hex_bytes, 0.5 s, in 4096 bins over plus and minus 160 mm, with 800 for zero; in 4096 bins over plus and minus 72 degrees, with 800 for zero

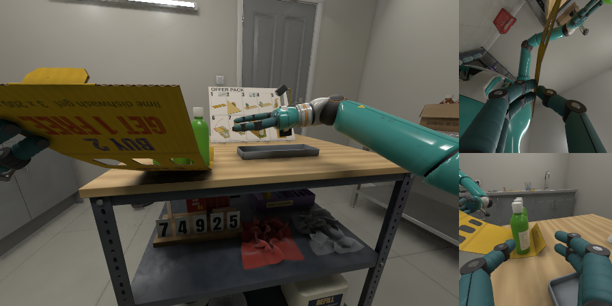R 27 37 419, -98 17 10, 10 -3 99, 62, tips 0 -41 146, 12 39 147, -12 39 147. L -197 18 144, 100 -7 -4, -2 -69 73, 0, tips 0 8 145, 12 -5 146, -12 -6 146. Base. Head -2 15. Camera 921, 0 26 97, 100 0 0

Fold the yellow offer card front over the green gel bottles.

85F7A37937EC84482981D800800800800800800800800800789A818057C27FE5D0FFF8008008008007F481280080E801800800800800800
